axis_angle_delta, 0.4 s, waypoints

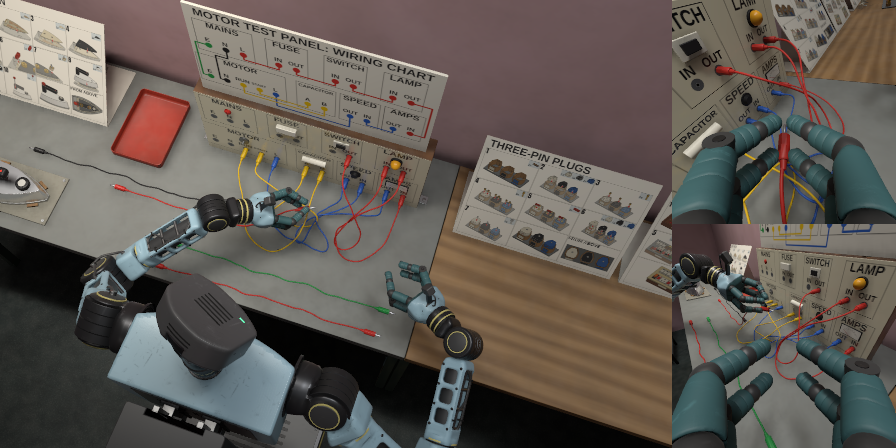R 400 -286 211, 55 78 -29, 82 -57 0, 22, tips 19 -19 131, 19 19 131, -19 20 131, -19 -19 131. L 510 -11 153, 52 -76 -39, -85 -48 -21, 3, tips 19 10 131, 19 -10 131, -19 -12 132, -19 11 132. Base. Camera -124 -281 1682, 37 10 -92, 32 -95 2

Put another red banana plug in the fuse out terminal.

right position: 0.0 0.0 0.0; rotation: -0.27 -0.68 -0.68 0.2; gripper: 2.2; thumb: 0.0 0.0 0.0; index: 0.0 0.0 0.0; middle: 0.0 0.0 0.0; ring: 0.0 0.0 0.0
left position: 2.2 2.9 3.0; rotation: 0.27 -0.46 0.84 28.4; gripper: 0.3; thumb: 0.0 0.1 -0.1; index: 0.0 -0.1 0.0; middle: 0.0 1.7 -0.7; ring: 0.0 -1.7 -0.8
base: 0.0 0.0 0.0
